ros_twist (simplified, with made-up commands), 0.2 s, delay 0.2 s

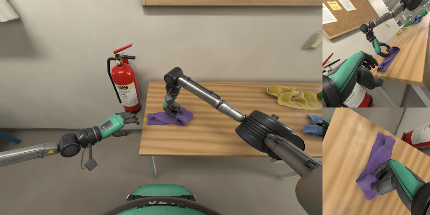R 479 -89 858, -16 -62 -77, 20 74 -64, 25, tips 15 26 125, 21 67 125, 4 66 126, -13 66 121, -27 69 109. L 382 130 885, 38 -47 -79, -51 61 -61, 44, tips 15 -18 124, 21 -77 125, 4 -76 125, -12 -77 121, -27 -78 109. Base. Head 0 43. Camera 126 0 1316, 66 0 -75, 0 -100 0

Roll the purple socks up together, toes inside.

right_twist: {linear: {x: 0.005, y: 0.022, z: 0.014}, angular: {x: 0.18, y: -0.03, z: 0.02}}
right_gripper: {position: 0.033}
right_thumb: {thumb_x: 0.000, thumb_y: -0.006, thumb_z: 0.000}
right_index: {index_x: 0.000, index_y: 0.008, index_z: 0.000}
right_middle: {middle_x: 0.000, middle_y: 0.006, middle_z: 0.000}
right_ring: {ring_x: 0.000, ring_y: 0.006, ring_z: 0.000}
right_little: {little_x: 0.000, little_y: 0.009, little_z: 0.000}
left_twist: {linear: {x: 0.000, y: 0.000, z: 0.000}, angular: {x: 0.00, y: 0.00, z: 0.00}}
left_gripper: {position: 0.044}
left_thumb: {thumb_x: 0.000, thumb_y: 0.000, thumb_z: 0.000}
left_index: {index_x: 0.000, index_y: 0.000, index_z: 0.000}
left_middle: {middle_x: 0.000, middle_y: 0.000, middle_z: 0.000}
left_ring: {ring_x: 0.000, ring_y: 0.000, ring_z: 0.000}
left_little: {little_x: 0.000, little_y: 0.000, little_z: 0.000}
cmd_vel: {linear: {x: 0.000, y: 0.000}, angular: {z: 0.00}}
head: {pan: 0.00, tilt: 0.00}
